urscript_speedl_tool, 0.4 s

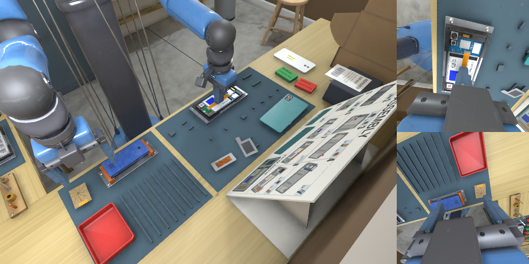R -261 445 245, 0 100 0, -84 0 -55, 94. L 42 550 547, 0 100 0, 66 0 -75, 0. Base. Camera 581, -4 80 60, 100 4 0

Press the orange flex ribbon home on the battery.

speedl(in_tool([0.000, 0.000, 0.000, 0.00, 0.00, 0.00]), a=5) # right
rq_move(0) # right
speedl(in_tool([0.000, 0.001, -0.022, 0.01, 0.00, 0.01]), a=5) # left
rq_move(254) # left
set_base([0.000, 0.000, 0.000])
